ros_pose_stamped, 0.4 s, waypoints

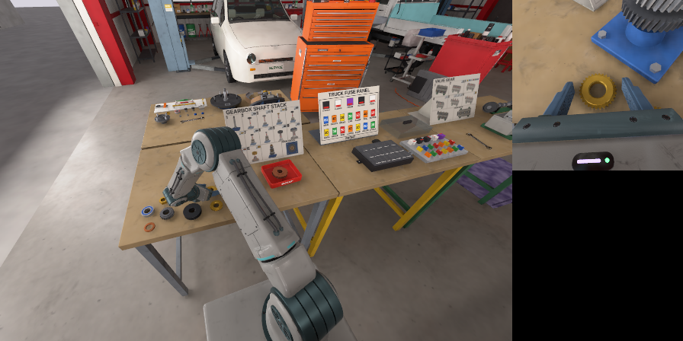R 643 132 16, 52 -56 -64, -73 -68 0, 73. Camera 1 123 723, 68 -23 -69, -33 -95 0
pose: {position: {x: 0.6427, y: 0.1315, z: 0.0164}, orientation: {x: 0.831, y: -0.363, z: 0.386, w: 0.169}}
gripper: {position: 0.0727}

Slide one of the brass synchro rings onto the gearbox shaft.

pose: {position: {x: 0.6426, y: 0.1316, z: 0.0162}, orientation: {x: 0.831, y: -0.363, z: 0.386, w: 0.169}}
gripper: {position: 0.0457}
